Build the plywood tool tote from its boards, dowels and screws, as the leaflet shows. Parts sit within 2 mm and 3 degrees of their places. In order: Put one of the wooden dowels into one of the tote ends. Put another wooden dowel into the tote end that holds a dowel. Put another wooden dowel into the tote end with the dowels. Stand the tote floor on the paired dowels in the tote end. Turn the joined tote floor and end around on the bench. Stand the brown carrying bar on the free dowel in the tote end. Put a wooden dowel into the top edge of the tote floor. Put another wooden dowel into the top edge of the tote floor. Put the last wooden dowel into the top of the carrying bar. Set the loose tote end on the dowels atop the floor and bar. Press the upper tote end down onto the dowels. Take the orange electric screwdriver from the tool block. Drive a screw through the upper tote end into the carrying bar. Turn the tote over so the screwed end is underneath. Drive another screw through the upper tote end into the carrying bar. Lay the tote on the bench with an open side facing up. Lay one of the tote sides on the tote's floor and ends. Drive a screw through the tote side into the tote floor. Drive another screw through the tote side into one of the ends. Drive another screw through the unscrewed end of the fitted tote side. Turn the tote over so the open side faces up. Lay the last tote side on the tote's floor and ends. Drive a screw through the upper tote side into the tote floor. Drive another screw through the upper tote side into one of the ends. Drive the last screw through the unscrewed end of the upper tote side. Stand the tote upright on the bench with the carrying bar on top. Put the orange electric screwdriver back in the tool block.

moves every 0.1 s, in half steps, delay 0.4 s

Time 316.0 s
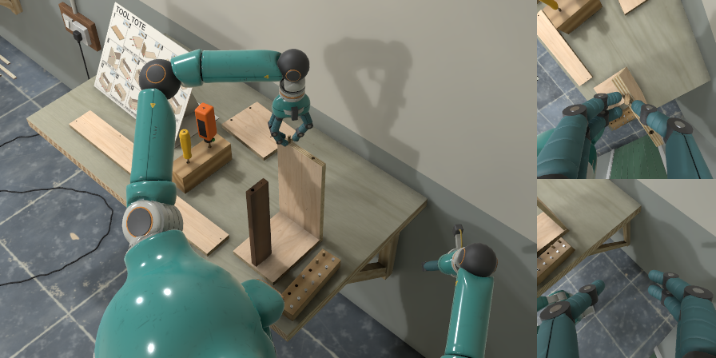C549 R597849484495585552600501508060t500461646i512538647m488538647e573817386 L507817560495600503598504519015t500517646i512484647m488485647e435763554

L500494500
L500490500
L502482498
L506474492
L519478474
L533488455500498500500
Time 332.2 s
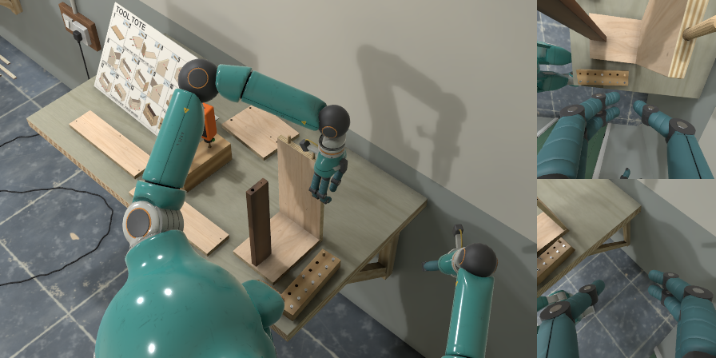C549 R597849484495585552600501508060t500461646i512538647m488538647e573817386 L530836524499600500563501578017t500518645i512483647m488484646e462756543

L500612504500494498500
L502596504
L500570502500498498500
L500552500
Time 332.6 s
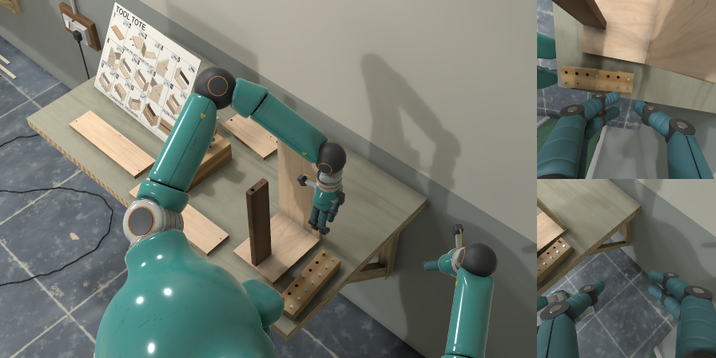C549 R597849484495585552600500508060t500461646i512538647m488538647e573817386 L529863523499600500558501581017t500518645i512483647m488483646e471765544

L502532500e508526510
L500518502e500524512
L500508502
hold
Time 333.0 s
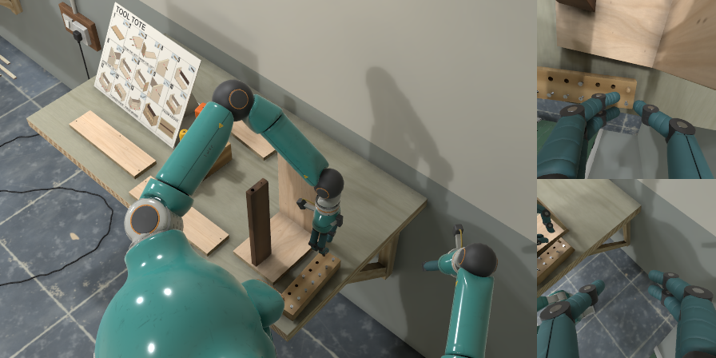C549 R597849484495585552600501508060t500461646i512538647m488538647e573817386 L529881524500600499556501583017t500518645i512483647m488483646e477774545

hold
hold
hold
hold
